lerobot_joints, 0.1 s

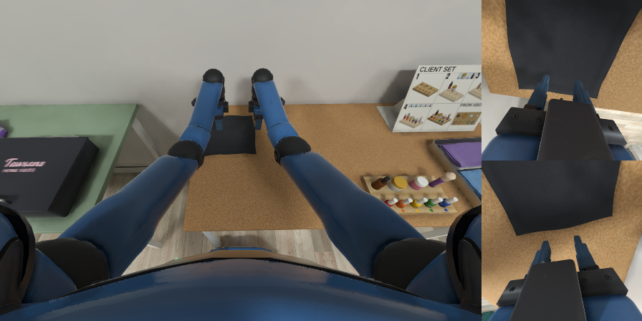R joints -12 55 46 0 -101 -78, 702 -79 82, 0 0 -100, 100 1 0, 48. L joints -11 53 50 0 -103 -79, 698 98 83, 0 0 -100, -100 -1 0, 49. Torso joints 598. Base. Head 0 58. Camera 100 0 709, 53 0 -85, 0 -100 0
{"right_j1.pos": -12.4, "right_j2.pos": 54.9, "right_j3.pos": 45.6, "right_j4.pos": -0.1, "right_j5.pos": -100.7, "right_j6.pos": -78.4, "right_grip.pos": 51, "left_j1.pos": -10.7, "left_j2.pos": 52.8, "left_j3.pos": 50.1, "left_j4.pos": 0.0, "left_j5.pos": -102.8, "left_j6.pos": -78.6, "left_grip.pos": 52, "t1.pos": 597.8, "forward.pos": 0.0, "left.pos": 0.0, "turn_left.pos": 0.0, "pan.pos": 0.0, "tilt.pos": 57.9}

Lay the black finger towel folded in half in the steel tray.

{"right_j1.pos": -12.4, "right_j2.pos": 54.9, "right_j3.pos": 46.7, "right_j4.pos": -0.1, "right_j5.pos": -101.8, "right_j6.pos": -78.3, "right_grip.pos": 51, "left_j1.pos": -10.7, "left_j2.pos": 53.0, "left_j3.pos": 50.7, "left_j4.pos": 0.0, "left_j5.pos": -103.5, "left_j6.pos": -78.6, "left_grip.pos": 52, "t1.pos": 572.7, "forward.pos": 0.0, "left.pos": 0.2, "turn_left.pos": 0.0, "pan.pos": -0.1, "tilt.pos": 57.9}
